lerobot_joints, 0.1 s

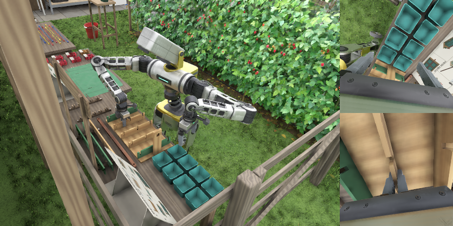R joints 92 50 -123 130 -110 66 97, 297 -180 34, -1 0 -100, 21 98 0, 7. L joints 106 87 -86 132 104 -103 -38, 290 330 245, 0 0 -100, 100 10 0, 110. Torso joints 467. Base. Camera 1059 843 1105, -61 -50 -61, -66 75 4
{"right_j1.pos": 92.0, "right_j2.pos": 49.5, "right_j3.pos": -122.9, "right_j4.pos": 130.3, "right_j5.pos": -110.1, "right_j6.pos": 65.5, "right_j7.pos": 96.6, "right_grip.pos": 7, "left_j1.pos": 105.5, "left_j2.pos": 87.2, "left_j3.pos": -86.4, "left_j4.pos": 131.7, "left_j5.pos": 103.6, "left_j6.pos": -103.4, "left_j7.pos": -38.3, "left_grip.pos": 100, "t1.pos": 467.4, "forward.pos": 0.0, "left.pos": 0.0, "turn_left.pos": 0.0}

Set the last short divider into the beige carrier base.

{"right_j1.pos": 91.8, "right_j2.pos": 49.5, "right_j3.pos": -122.9, "right_j4.pos": 130.2, "right_j5.pos": -110.2, "right_j6.pos": 65.5, "right_j7.pos": 96.6, "right_grip.pos": 26, "left_j1.pos": 105.5, "left_j2.pos": 87.2, "left_j3.pos": -86.4, "left_j4.pos": 131.7, "left_j5.pos": 103.6, "left_j6.pos": -103.4, "left_j7.pos": -38.3, "left_grip.pos": 100, "t1.pos": 467.4, "forward.pos": -0.1, "left.pos": 0.0, "turn_left.pos": 0.0}
